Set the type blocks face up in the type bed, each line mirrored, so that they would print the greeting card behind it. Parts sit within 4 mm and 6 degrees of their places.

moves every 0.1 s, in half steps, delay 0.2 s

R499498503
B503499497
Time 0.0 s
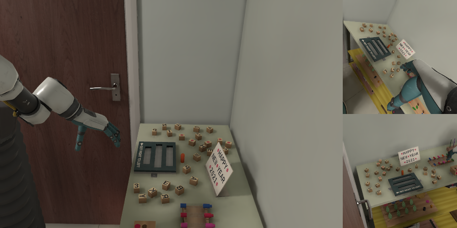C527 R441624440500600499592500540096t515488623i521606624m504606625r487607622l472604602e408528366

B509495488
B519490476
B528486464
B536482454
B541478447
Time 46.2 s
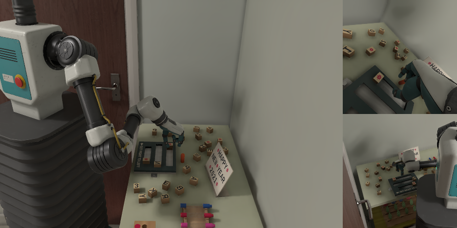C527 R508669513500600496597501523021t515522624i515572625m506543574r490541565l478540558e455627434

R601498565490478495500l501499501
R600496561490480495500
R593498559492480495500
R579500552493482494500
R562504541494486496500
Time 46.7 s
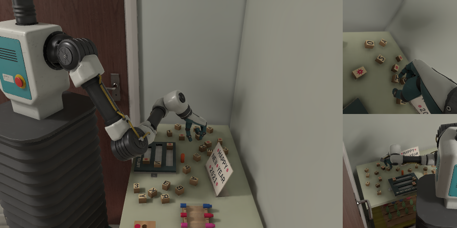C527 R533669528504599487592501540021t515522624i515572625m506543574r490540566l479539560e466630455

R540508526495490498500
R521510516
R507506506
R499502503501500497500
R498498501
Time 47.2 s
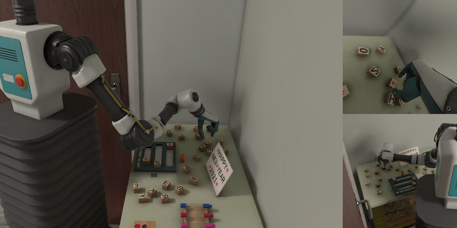C527 R543671534507599484589501546021t515522624i515572625m506543574r490540566l479539560e469630466

hold
R498496501
hold
hold
R497496497
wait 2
R498496501
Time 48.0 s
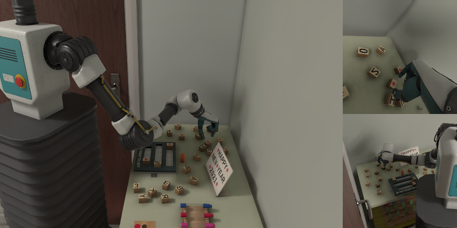C527 R543671533508599485589500546021t515522624i515572625m506543574r490540566l479539560e468630466

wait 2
R501502502
R503510501
R504518500
R503524501
R501526502
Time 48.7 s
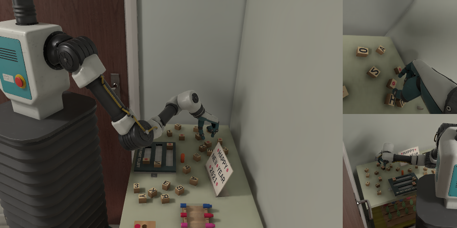C527 R544672533508599485589500546021t515522624i515572625m506543574r490540566l479539560e468631466

R499526503
R498520501
R498514501
hold
hold
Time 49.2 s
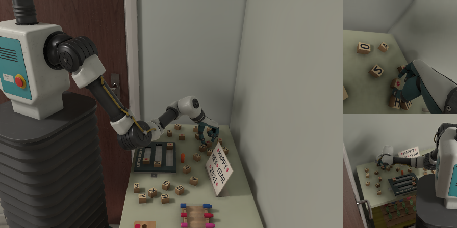C527 R544679534508599485589500546021t515522624i515572625m506543574r490540566l479539560e466632468

hold
Rt500505500i500495500
hold
Rt500505500
Rt500504500i500495500
Rt500504500i500495500
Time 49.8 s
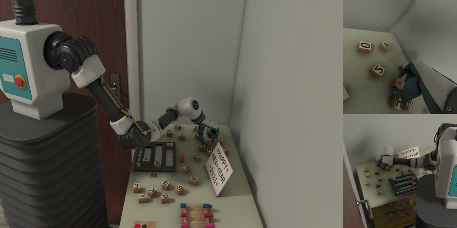C527 R544679534508599485589500546015t515526624i515568625m506543574r490540566l479539560e466632469

Rt500501500i500499500
Rt501506498i501495498m500500499r500500499l500500499
Rt501511497i501489497m500500497r500500497l500500497
Rt501514496i502486496l501500497
R497490499m500500497r500500497
R497478499t501514496i502486496m500500497r500500497l501501497
